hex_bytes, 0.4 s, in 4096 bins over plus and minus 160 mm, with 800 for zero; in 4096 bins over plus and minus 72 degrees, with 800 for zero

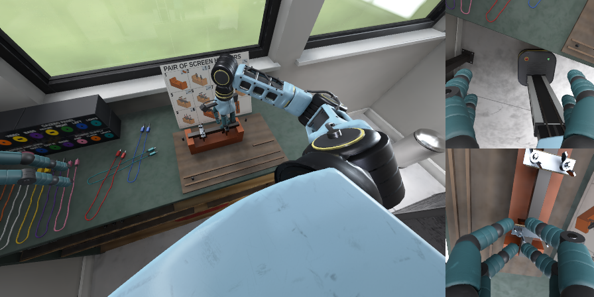R 5 470 417, 0 100 1, -48 -1 88, 12, tips 18 -14 131, 19 14 131, -19 9 130, -19 -9 130. L -342 251 62, 0 100 0, 81 0 59, 112, tips 19 66 131, 19 -66 131, -19 -66 131, -19 66 131. Base. Head -36 58. Camera 630, 0 85 52, 100 0 0

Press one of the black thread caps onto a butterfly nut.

3C79447F07FB7FD7E9D708008008008008008008008178038007E98037FF801800800800800000800800800800800800800800800800800800800800800800800
